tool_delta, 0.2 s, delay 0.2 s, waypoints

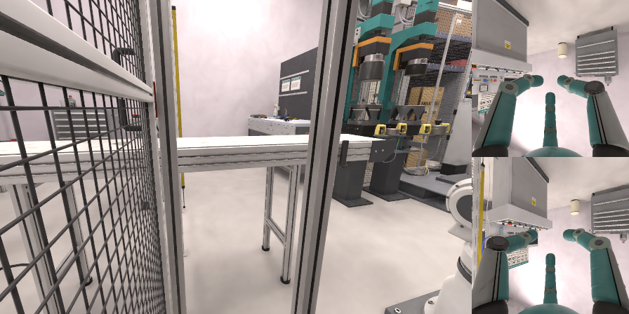R -1478 -85 1322, 21 53 82, -78 -42 47, 48, tips 0 -32 146, 28 16 147, -27 16 146. L -1826 -85 1410, 20 53 82, -91 42 -5, 27, tips 0 22 147, 19 -11 147, -19 -11 147. Base. Camera 1014, 0 24 97, 100 -1 0

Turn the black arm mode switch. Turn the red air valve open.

R500500501500500500499t500500500i500500500m500500500 L500500500501500500501t500501500i500500500m500500500 B544515478
